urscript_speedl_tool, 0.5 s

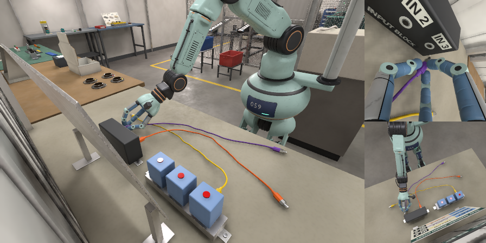R -225 391 585, -75 55 -37, -63 -41 66, 13, tips 0 -15 146, 10 6 144, -14 9 146. Base. Camera 432, -2 55 84, 100 4 0

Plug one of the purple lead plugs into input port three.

speedl(in_tool([0.004, 0.003, -0.003, 0.00, 0.00, 0.00]), a=5)
rq_move(238)
set_thumb([0.000, 0.000, 0.000])
set_index([0.000, 0.000, 0.000])
set_middle([0.000, 0.000, 0.000])
set_base([0.000, 0.000, 0.000])
